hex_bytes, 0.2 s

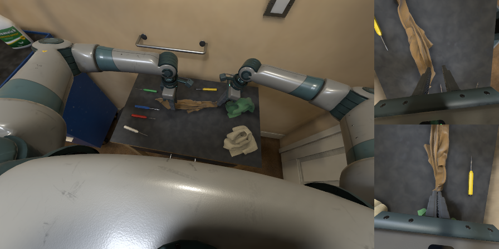R 182 659 431, -26 97 4, 15 0 99, 2. L -70 624 400, 0 100 0, -17 0 -99, 35. Base. Camera 1470, 0 91 41, 100 0 0

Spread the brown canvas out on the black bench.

8047FF800800800800F8F8D77E085D8117FB780BA0800800800
